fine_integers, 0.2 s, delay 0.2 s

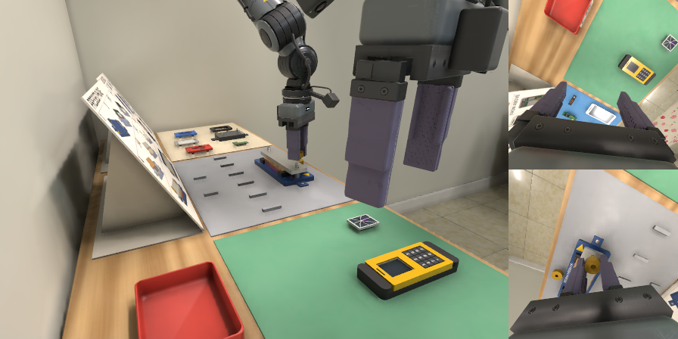R 297 -90 76, 0 0 -100, 92 39 0, 27. L 549 326 216, 5 -3 -100, -98 -18 -4, 94. Base. Camera 776 464 311, -50 -79 -35, -83 55 -5
29662,-9019,7610,-17279,-26225,37,2704,54864,32584,21603,-24043,20143,-909,9400,0,0,0

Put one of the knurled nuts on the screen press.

29727,-9308,6885,-17262,-26249,49,12,54864,32657,21621,-24038,20138,-894,9400,3,2,1
